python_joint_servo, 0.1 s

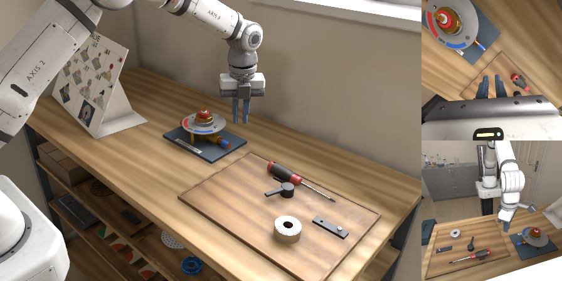R joints 7 45 77 0 59 125, 696 -75 148, -1 1 -100, 74 -67 -1, 14. Torso joints 526. Base. Camera -15 -664 639, 61 60 -52, 70 -72 -1
arm.servo_j([0.120, 0.780, 1.348, 0.008, 1.023, 2.184])
arm.gripper.move(0.014)
torso.move(0.526)
base.move(0.000, 0.000, 0.000)

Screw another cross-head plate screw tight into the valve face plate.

arm.servo_j([0.208, 0.801, 1.343, 0.006, 1.026, 1.756])
